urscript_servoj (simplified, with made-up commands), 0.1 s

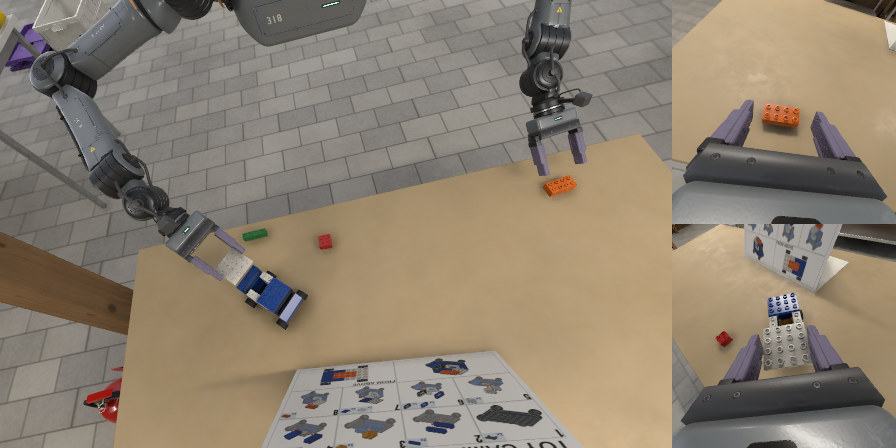R joints 51 73 -68 104 -24 8 -113, 569 -284 139, 58 61 -54, 72 -69 0, 63. L joints 44 93 -90 112 11 -24 -90, 472 517 63, 81 9 -58, 11 -99 0, 82. Torso joints 336. Camera 899 2 785, -49 -5 -87, 17 97 -15
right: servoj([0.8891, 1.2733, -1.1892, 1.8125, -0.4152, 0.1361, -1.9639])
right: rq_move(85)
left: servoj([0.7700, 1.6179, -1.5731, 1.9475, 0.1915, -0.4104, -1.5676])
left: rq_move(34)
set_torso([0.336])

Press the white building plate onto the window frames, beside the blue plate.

right: servoj([0.8820, 1.2751, -1.1938, 1.7911, -0.4119, 0.1660, -1.9840])
right: rq_move(112)
